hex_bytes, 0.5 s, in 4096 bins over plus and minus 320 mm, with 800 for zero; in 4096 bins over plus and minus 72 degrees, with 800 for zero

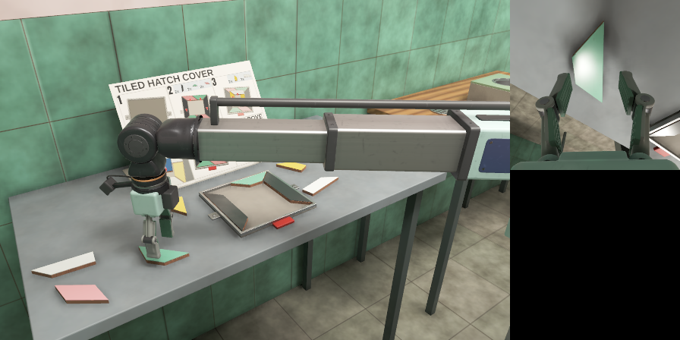R -204 507 659, 1 100 0, 21 0 98, 56. Base. Camera 1384, -1 47 88, 100 3 0

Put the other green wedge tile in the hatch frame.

8017F68067F980C80A6A0800800800
